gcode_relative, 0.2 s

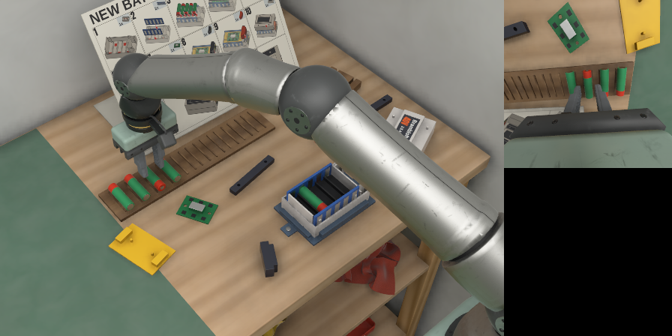R 710 170 54, 0 0 -100, -2 100 0, 26. Base. Camera -104 582 1065, 51 -41 -75, -63 -78 0

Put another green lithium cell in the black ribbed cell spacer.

G91 G1 X1.3 Y0.1 Z-15.6 A0.0 B0.0 C-0.5 S26.0
